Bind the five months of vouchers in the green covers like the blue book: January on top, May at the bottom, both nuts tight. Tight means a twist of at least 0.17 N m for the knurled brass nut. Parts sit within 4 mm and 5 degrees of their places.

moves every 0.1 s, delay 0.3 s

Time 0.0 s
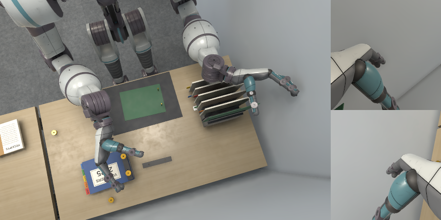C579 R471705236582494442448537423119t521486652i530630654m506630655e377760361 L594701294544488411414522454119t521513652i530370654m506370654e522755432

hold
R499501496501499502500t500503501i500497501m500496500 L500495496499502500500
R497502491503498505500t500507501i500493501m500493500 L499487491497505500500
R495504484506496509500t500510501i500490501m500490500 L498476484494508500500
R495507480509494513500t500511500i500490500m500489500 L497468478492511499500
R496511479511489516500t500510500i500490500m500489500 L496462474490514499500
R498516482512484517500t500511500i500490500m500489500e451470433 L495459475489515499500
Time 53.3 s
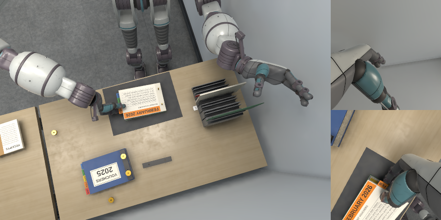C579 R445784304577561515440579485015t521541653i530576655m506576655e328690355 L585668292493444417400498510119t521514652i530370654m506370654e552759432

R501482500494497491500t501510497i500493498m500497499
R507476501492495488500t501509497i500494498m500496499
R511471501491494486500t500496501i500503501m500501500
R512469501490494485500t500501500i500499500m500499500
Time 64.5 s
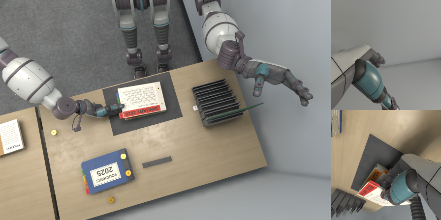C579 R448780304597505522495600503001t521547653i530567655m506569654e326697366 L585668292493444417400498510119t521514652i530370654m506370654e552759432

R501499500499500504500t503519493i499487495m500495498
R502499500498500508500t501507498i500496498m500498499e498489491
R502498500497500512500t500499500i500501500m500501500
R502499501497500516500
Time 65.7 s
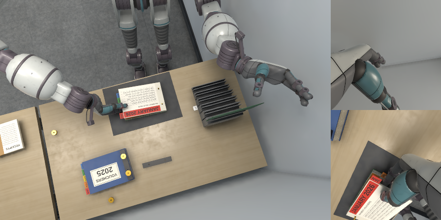C579 R450782304583552518448585493014t521541653i530575655m506576654e329690355 L585668292493444417400498510119t521514652i530370654m506370654e552759432

R487498496499500502500t500503500i500499500m500499500
R487497496498499499500t501511497i500494498m500496499
R495494497496498495500t502519494i500488496m501493498
R505490497494497491500t502523492i499486495m501491497
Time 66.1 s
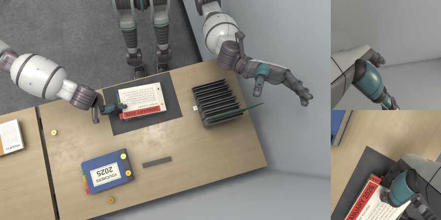C579 R448782304577561517440579491016t521541653i530576655m505578654e330690353 L585668292493444417400498510119t521514652i530370654m506370654e552759432

R514486497492495488500t499492503i500504502m500501501
R517484496490495486500t499490503i500505502m500503502e493495508
R519484495489495484500t500488503i500503502m499502502
R519484495489494484500
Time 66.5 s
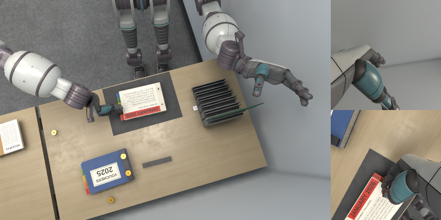C579 R447779302582555515447583483000t522556649i530569652m506571652e327688356 L584668292493444417400498510119t521514652i530370654m506370654e552759432

R519484496489494484500t500497501m500499500
R520483495489495484500
R521484495489495484500
R522484495488494484500
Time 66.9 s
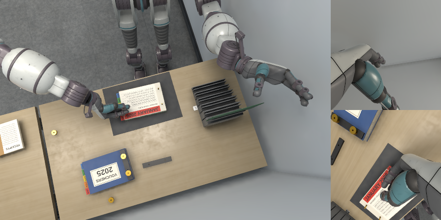C579 R455771300590540516467588466009t522543653i529573655m505573654e325687359 L584668292493444417400498510119t521514652i530370654m506370654e552759432

R523484494488494485500
R525485494487495485500
R528485493487495485500
R529486493486496486500
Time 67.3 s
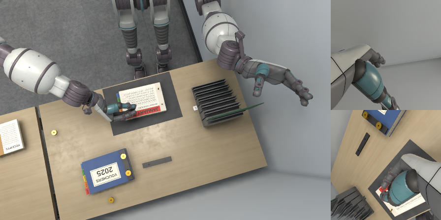C579 R465763298596520519492585448010t521543653i529573655m506573654e325690361 L584668292493444417400498510119t521514652i530370654m506370654e552759432

R532487492486496487500
R535489492485496488500
R540489491484497489500
R543490491483498490500
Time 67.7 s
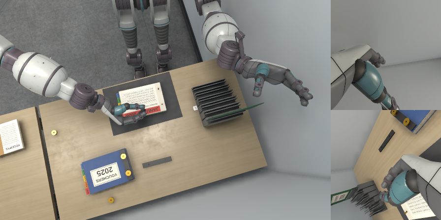C579 R478756295597506524512572432010t521543653i529573655m506573654e331699359 L584668292493444417400498510119t521514652i530370654m506370654e552759432

R547493490482499492500e538545502
R550495489481500493500e543544500
R552495489481500494500e548544501
R553496489481501494500e554546506
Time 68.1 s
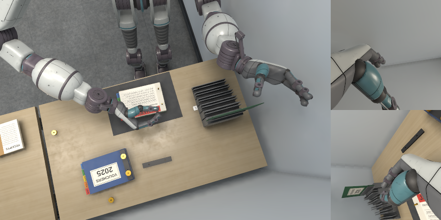C579 R492752291596500528523555420010t521543653i529573655m506573654e340711360 L584668292493444417400498510119t521514652i530370654m506370654e552759432

R553497489481501495500
R552497489481501495500
R548497490483501495500
R542498492485501496500
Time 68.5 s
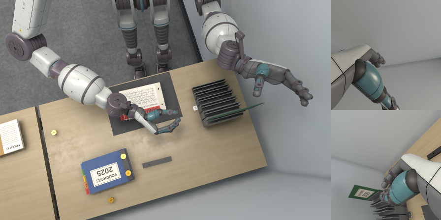C579 R514751287596499528527529408010t521543653i529573655m506573654e359730361 L584668292493444417400498510119t521514652i530370654m506370654e552759432

R531498493488501497500
R521499496492501498500
R510500498
hold
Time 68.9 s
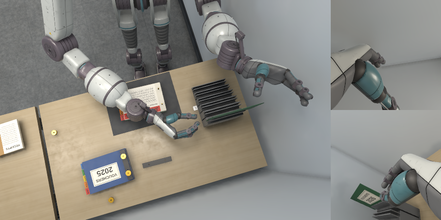C579 R533749283596500529528505404010t521543653i529573655m506573654e386747368 L585668292493444417400498510119t521514652i530370654m506370654e552759432

hold
hold
R509500503500501500500
R517500505
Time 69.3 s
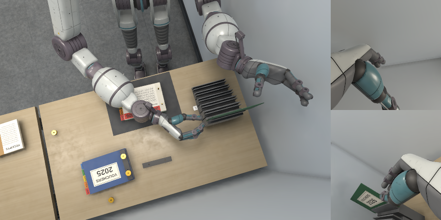C579 R536749282596501528528500404010t521543653i529573655m506573654e395751370 L584668292493444417400498510119t521514652i530370654m506370654e552759432

R520500506
R518500505
R515500504
R512500503e506499495
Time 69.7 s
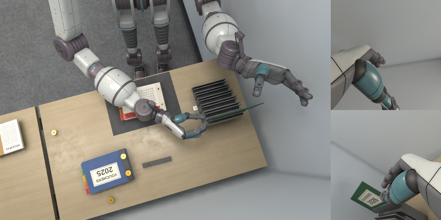C579 R541750283596501527527500404010t521543653i529573655m506573654e396751370 L584668292493444417400498510119t521514652i530370654m506370654e552759432

R507500502e503499496
R503499501e501499498
hold
Rt500503500i500498500m500498500
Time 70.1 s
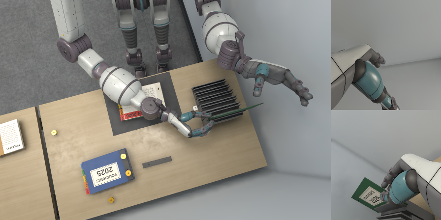C579 R547749285596500527527500404010t521543653i529573655m506573654e400751368 L584668292493444417400498510119t521514652i530370654m506370654e552759432

Rt500506500i500494500m500495500
Rm500495500
Rt500506500i500494500m500495500
Rt500501500i500498500m500499500
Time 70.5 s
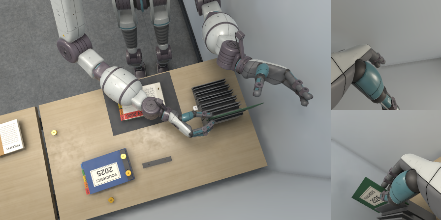C579 R547749285596501527527500404008t521544654i529572655m506572655e400751368 L584668292493444417400498510119t521514652i530370654m506370654e552759432

Rt501510496i500493497m500498498
Rt502520492i500487494m500495497
Rt503526489i499483492m500493496
hold
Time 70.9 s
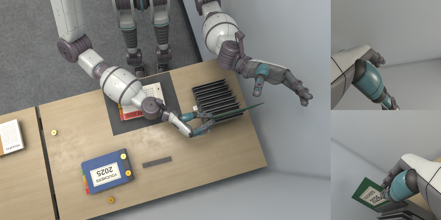C579 R547749285596501527527500404000t521547654i530567655m506568654e400751368 L584668292493444417400498510119t521514652i530370654m506370654e552759432

R498500499
R491500496
R482499494
R474497491e484498503
R469494490499500500500e479496501
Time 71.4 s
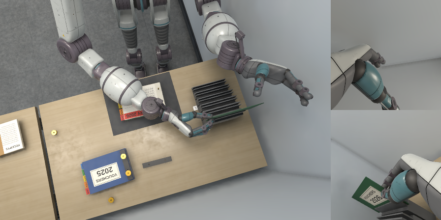C579 R547749285596501527527500404000t521549653i528566654m505566653e400751368 L585668292493444417400498510119t521514652i530370654m506370654e552759432

R463489488e474493500
R458486487e470491500
R453482486e468490501
R450482486e467489502
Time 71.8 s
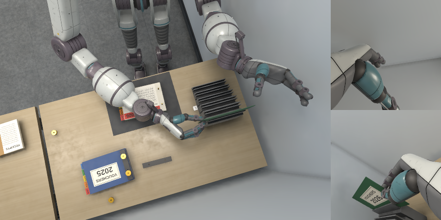C579 R536748282596501527527500404000t521549653i528566654m505566653e394750369 L585668292493444417400498510119t521514652i530370654m506370654e552759432

R449481485e468489503
R449482486501500500500e468488503
R448488490505500501500e462483503
R448493495508500502500e455477503
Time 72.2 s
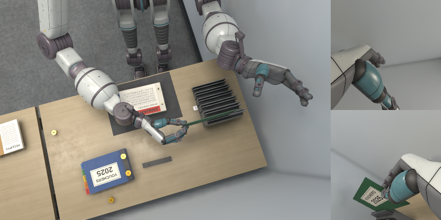C579 R516741276596501527527500404000t521549653i528566654m505566653e381746369 L584668292493444417400498510119t521514652i530370654m506370654e552759433

R454500503513501503500e450470501
R463510510517501505500e450465498
R471514514518501506500e453461495
R475514514518501506500e458459493
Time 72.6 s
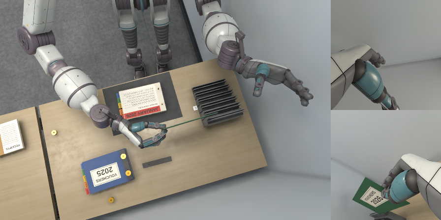C579 R495736273597501526526508404000t521550653i528566654m505567653e364738370 L585668292493444418400498510119t521514652i530370654m506370654e552759432

R477517515518502506500e463459492
R477517515519502506500
R476516516519501506500
R476515515518501506500
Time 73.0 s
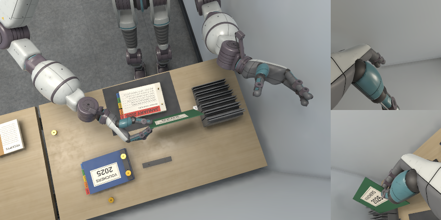C579 R482743279597503523521538410000t521550653i528566654m505567653e341718368 L585668292493444417400498510119t521514652i530370654m506370654e552759432

R476516516518501506500
R477516515518501507500
R477516515518501507500
R477516515518502506500
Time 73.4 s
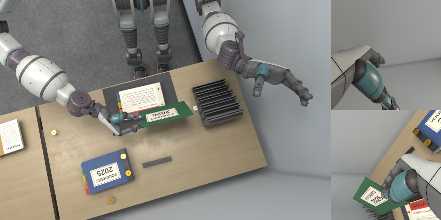C579 R472749285598504521515561422000t521550653i528566654m505567653e330704367 L584668292493444417400498510119t521514652i530370654m506370654e552759432

R476516515519502506500
R476516515519501506500
R476515514518501506500
R477516515518501506500
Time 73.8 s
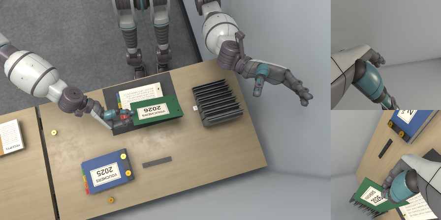C579 R462756292598507520506581441000t521549653i528566654m505567653e324695367 L585668292493444417400498510119t521514652i530370654m506370654e552759432

R477516515518501506500
R478516515518501506500
R478516514518501506500e495489499
R479515513516501506500
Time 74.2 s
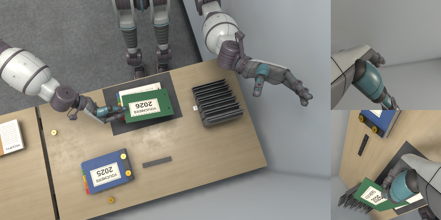C579 R454762297598509519499592461000t521549653i528566654m505567653e321691369 L584668292493444417400498510119t521514652i530370654m506370654e552759432

R482512511514500505500
R486510509511500504500
R490507506508500502500
R493505504506500502500
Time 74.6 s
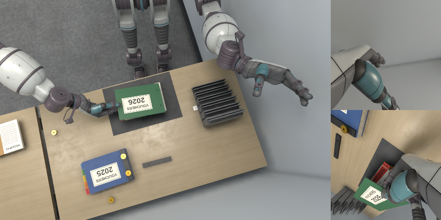C579 R444769304597512520490599487000t521549653i528566654m505567653e319686369 L584668292493444417400498510119t521514652i530370654m506370654e552759432

R497502502503500501500t503524490i501483493m501495498
hold
hold
hold
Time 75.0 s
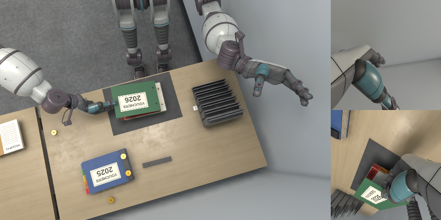C579 R441771305597513520487599496000t521549653i528566654m505567653e319685369 L584668292493444417400498510119t521514652i530370654m506370654e552759432

R505503501501499500500
R510506502
R514508502501499500500
R513508501501499500500
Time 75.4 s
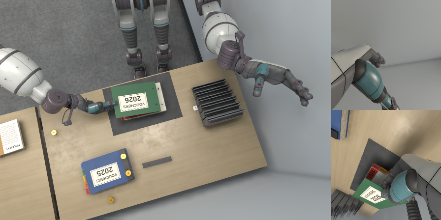C579 R441772306597513521487599496000t521549653i529566654m506567654e319686369 L584668292493444417400498510119t521514652i530370654m506370654e552759432

R511506501
R507505501
R504503501500500501500
R502504500
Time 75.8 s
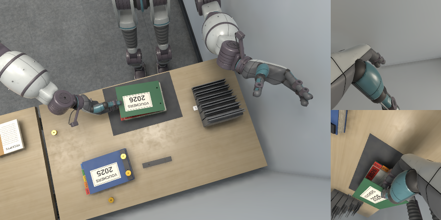C579 R446775306597513522487599498000t521549653i529566654m506567654e322690366 L585668292493444417400498510119t521514652i530370654m506370654e552759432

R501504500
R500506500
R499506500
R499506500
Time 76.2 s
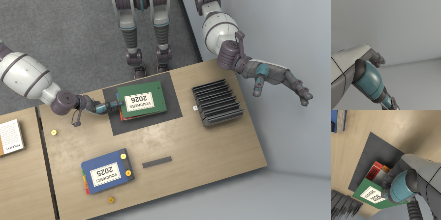C579 R448777306596514522486599498000t521549653i529566654m506567654e323691366 L584668292493444417400498510119t521514652i530370654m506370654e552759432

R500505500
R500504500500500501500
hold
hold
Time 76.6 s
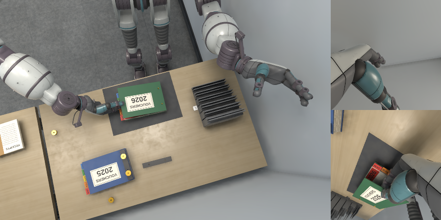C579 R447779307596514522486599498000t521549653i529566654m506567654e324692366 L584668292493444417400498510119t521514652i530370654m506370654e552759432

hold
R501500500499500504500t501512496i500491497m500497499
R501500500498500508500t500499500i500499500m500499500
R501499500497500512500i500501500m500501500
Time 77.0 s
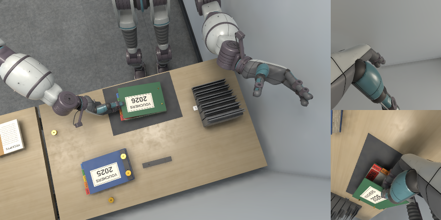C579 R447780306596515522485599498000t521549653i529566654m506567654e324693366 L585668292493444417400498510119t521514652i530370654m506370654e552759432

R501499501496500516500
R502499501496500518500t500500499i500501500m500502500
R504499500495500519500i500501500
R504500501495500519500t500495500i500505500m500505500e510499482
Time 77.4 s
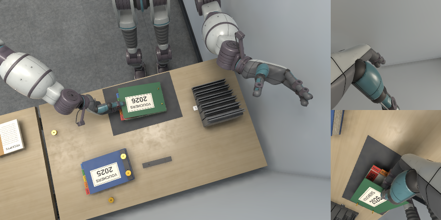C579 R447780307594527522473596495000t521547653i529568655m506568654e324691364 L584668292493444417400498510119t521514652i530370654m506370654e552759432

R504499500496500517500t500493500i500508499m500506500e511500482
R501500499497500514500t501495500i501507499
R496500499498500510500t501498500i501503500
R490499498
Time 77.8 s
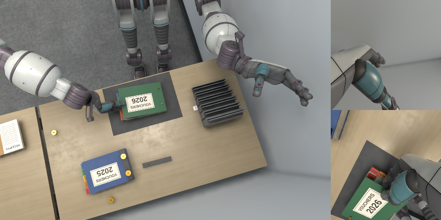C579 R448781307583552519449585489006t521545653i529571655m506572654e326689358 L584668292493444417400498510119t521514652i530370654m506370654e552759432

R485497497t500500501
R486490497i500499500
R491481497499499501500
R499471494497497503500m500499500
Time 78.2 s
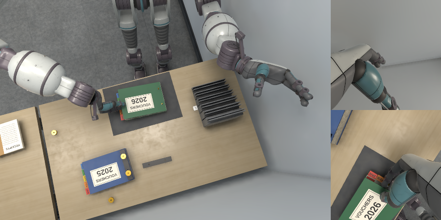C579 R445781306577562517440579487014t521541653i530576655m506576654e327688356 L585668292493444417400498510119t521514652i530370654m506370654e552759432

R505468492495495505500
R506477494496496504500
R503491497
hold
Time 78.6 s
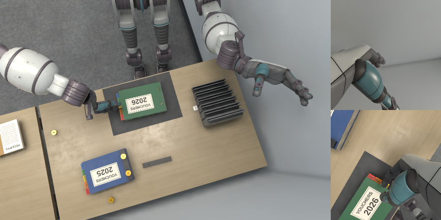C579 R443771304574565518437576482013t521541653i530575654m506575654e325684355 L584668292493444417400498510119t521514652i530370654m506370654e552759432

hold
hold
Rt500494501i500508502m500496497
Rt499478503i497526504m501484483
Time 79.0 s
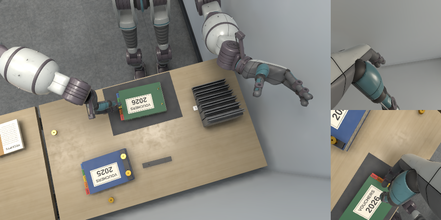C579 R444768303572567518436574480013t521541654i530575654m506575654e326683354 L584668292493444417400498510119t521514652i530370654m506370654e552759432

Rt500460502i495540502m502477460
Rt501458498i494544496m502484448
Rt501465495i494529494m502496458
hold
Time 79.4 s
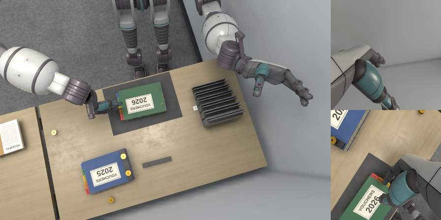C579 R444768303573567518436575480038t521521657i527600659m507558635e326683354 L585668292493444417400498510119t521514652i530370654m506370654e552759432

hold
hold
hold
hold
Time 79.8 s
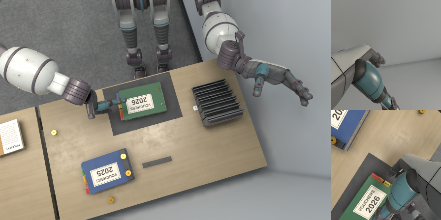C579 R444768303573566518436575480081t522488652i522624654m509554593e326683354 L584668292493444417400498510119t521514652i530370654m506370654e552759432

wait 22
R503499497498498503500t500508501i500496500
R507499492496496505500t500511501i500493500
R511498487493493508500t500513501i500491500
R513498484490491510500t500511501i500493499e519505477
R516497482488489512500t500511500i500493499
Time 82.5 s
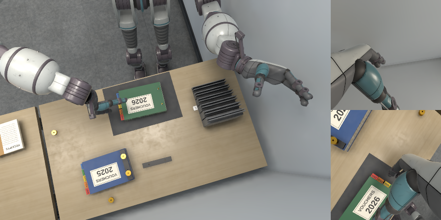C579 R445768302570569518435572476073t522493653i522619656m509554593e328684352 L584668292493444417400498510119t521514652i530370654m506370654e552759432

R516497481488489512500t500512500i500491500
R517498480489489512500t500510497i500490496
R517499480488489512500t500510492i500490490
R518501480488488512500t502510484i502490485
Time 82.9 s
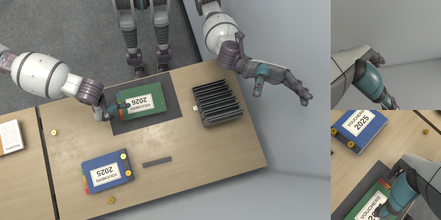C579 R449768295557580516430559459057t522505653i522610655m509554593e334686345 L585668292493444417400498510119t521514652i530370654m506370654e552759432

R518502479489487511500t502510483i503491485
R518502478489486510500t502507488i503491490e526501478
R518503478489486510500t500507494i501496495e525500479
R519504477490486510500i500497499e525500481
